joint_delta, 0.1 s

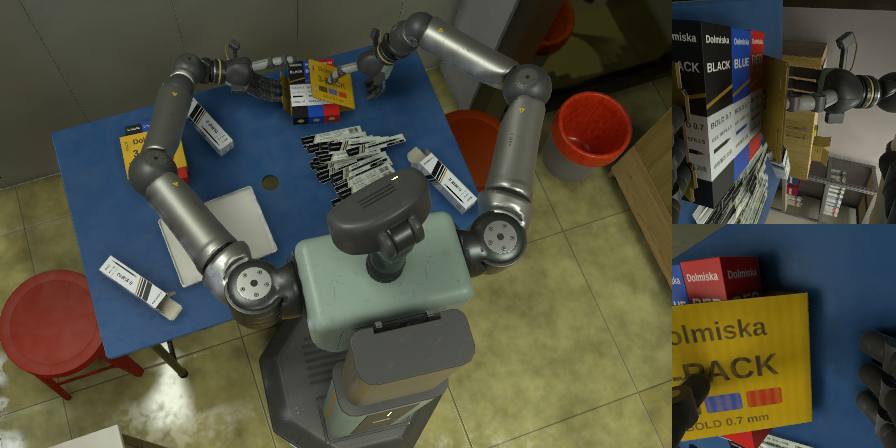R joints 96 34 -108 78 -52 24 -121, 648 -114 45, 6 48 -88, -11 -87 -48, 102, tips 0 -61 145, 23 58 147, 0 59 147, -23 58 147. L joints 83 31 -112 56 7 69 -104, 669 62 111, -12 -96 -26, -4 -26 97, 126, tips 0 76 145, 23 -74 147, 0 -74 146, -23 -74 147. Torso joints 596. Base. Camera -277 237 1734, 31 -12 -94, -23 -97 5

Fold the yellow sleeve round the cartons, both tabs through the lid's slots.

R497481505493501494512501t500499500i500500500r500500500 L501497501507500492502500t500500500i500502500m500499500r500502501 B500500500
